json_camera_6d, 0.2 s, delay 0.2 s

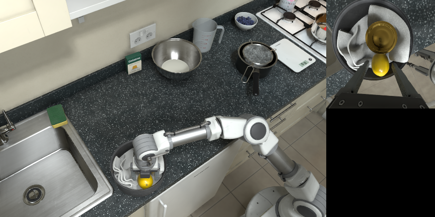R -65 248 1040, -5 56 83, 100 1 5, 67. Camera 1059, 5 -60 -80
{"arm": {"position": [-0.065, 0.248, 1.040], "rotation": [-0.022, -0.830, 0.558, 0.998, 0.011, 0.055], "gripper": 0.067}}

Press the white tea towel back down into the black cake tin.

{"arm": {"position": [-0.051, 0.201, 0.973], "rotation": [-0.019, -0.836, 0.549, 0.996, 0.031, 0.082], "gripper": 0.072}}
